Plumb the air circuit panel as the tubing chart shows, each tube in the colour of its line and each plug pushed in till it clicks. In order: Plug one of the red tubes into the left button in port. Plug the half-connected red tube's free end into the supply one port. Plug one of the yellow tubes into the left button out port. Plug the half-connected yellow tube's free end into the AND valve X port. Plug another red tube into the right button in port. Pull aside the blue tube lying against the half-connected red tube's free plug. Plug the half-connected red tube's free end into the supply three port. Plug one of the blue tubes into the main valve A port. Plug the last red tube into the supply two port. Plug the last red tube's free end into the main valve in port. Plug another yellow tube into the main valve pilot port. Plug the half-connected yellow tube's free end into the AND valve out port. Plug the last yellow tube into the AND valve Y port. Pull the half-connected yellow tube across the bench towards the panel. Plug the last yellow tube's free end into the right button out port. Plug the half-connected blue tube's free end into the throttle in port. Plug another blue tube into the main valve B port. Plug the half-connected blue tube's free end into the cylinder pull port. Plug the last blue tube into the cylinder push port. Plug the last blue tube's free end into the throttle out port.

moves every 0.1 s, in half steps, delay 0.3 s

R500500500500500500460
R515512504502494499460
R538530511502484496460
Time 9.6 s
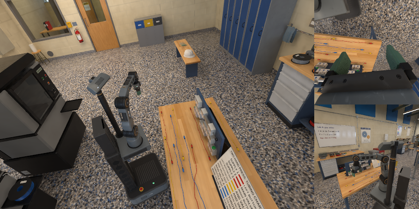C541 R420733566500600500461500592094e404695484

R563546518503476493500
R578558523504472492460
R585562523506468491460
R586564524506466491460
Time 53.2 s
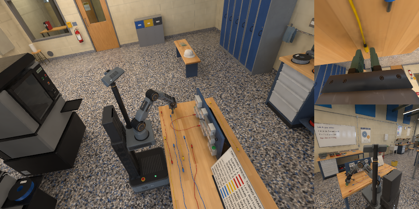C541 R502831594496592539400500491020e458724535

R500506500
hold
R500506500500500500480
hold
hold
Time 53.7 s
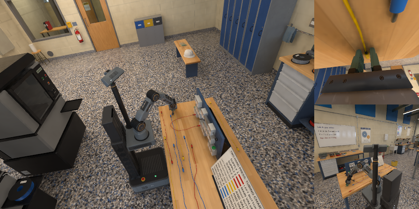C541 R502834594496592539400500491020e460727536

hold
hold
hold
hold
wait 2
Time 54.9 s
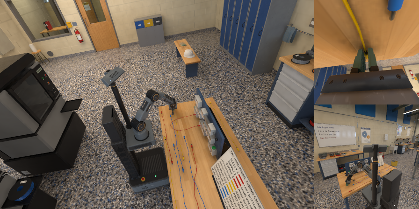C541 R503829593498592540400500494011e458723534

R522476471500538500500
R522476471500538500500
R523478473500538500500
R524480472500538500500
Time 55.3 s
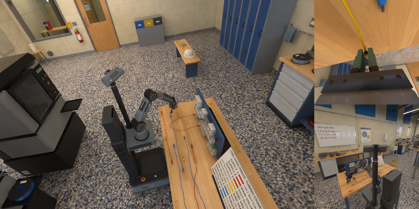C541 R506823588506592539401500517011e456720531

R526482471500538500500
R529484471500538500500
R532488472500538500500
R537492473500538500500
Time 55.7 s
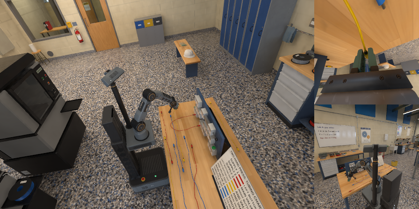C541 R512819582517592536410499544011e453716527

R540496473500538500500
R542500472499538498500
R546502472499538498500
R549504472500538500500
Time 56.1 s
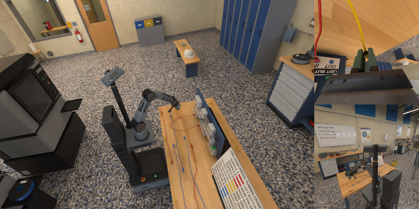C541 R519816576526592530427499568011e453715524

R552508473500538500500
R552510473500538500500
R552510473500540500500
R553510472500540500500
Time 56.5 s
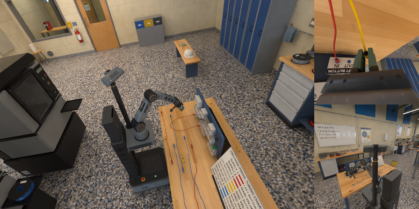C541 R530817569534592520452500587011e458718524

R552510473500536500500
R550510478499530498500
R549512484499524498500
R543512493500514500500
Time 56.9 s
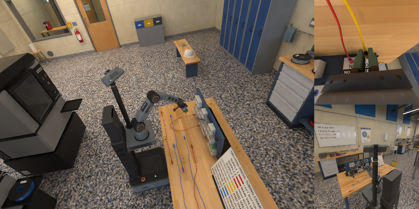C541 R542820564538592509478499598011e464723525

R533510499
R517506501
hold
R500500500
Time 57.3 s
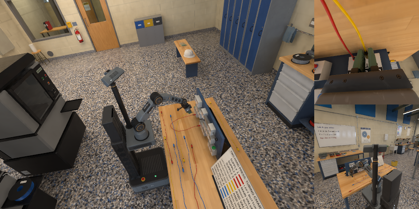C541 R550822562539592504490500599011e468728526

hold
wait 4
R506498506500502500500
R511496512
R512498511
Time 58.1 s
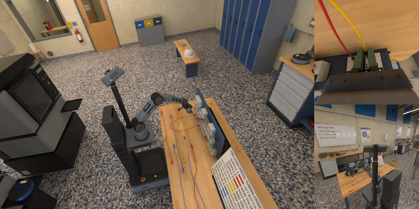C541 R552822562539592504489500599011e470729526

R512498504
R516500502
R517500501
R520500501
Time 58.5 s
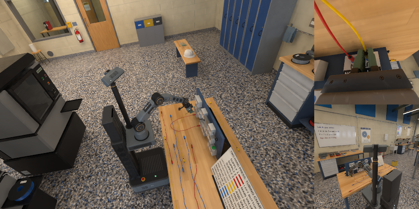C541 R554822564539592504490500600011e471731527

R523500502
R520500501
hold
R504498499
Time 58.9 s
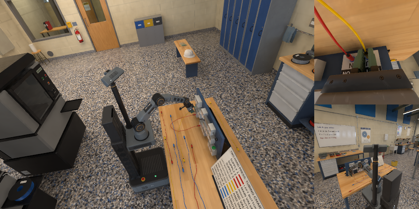C541 R557822564538592504490500600011e473734528

R499498498
R496498498
hold
hold
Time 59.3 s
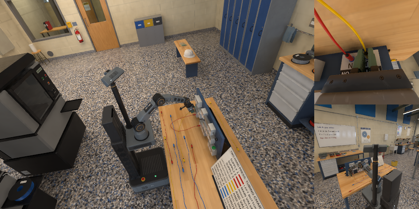C541 R557822564539592504490500600011e473734528

R499498498500500500514
R502498499500500500508
hold
hold
hold
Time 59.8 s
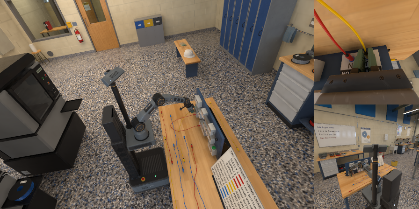C541 R557822564539592505490499599011e473733528

hold
hold
R497496499
R485474488500504500500
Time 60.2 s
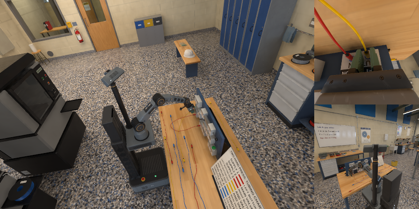C541 R557822564539592505490499599019e473733528

R474456472500510500500
R468464437500520500500
R468490406500530500500
R469502389500536500500
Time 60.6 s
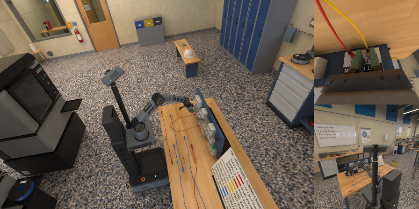C541 R555818562540592504492499600019e471731527

R468504387498538501500
R469504389498538501500
R471506387500536500500
R469506386500536500500
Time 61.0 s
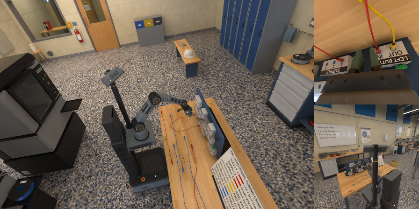C541 R547816539539592493518499598019e464720517

R468506387498538501500
R469504389498538501500
R468504387498538501500
R468504387500536500500
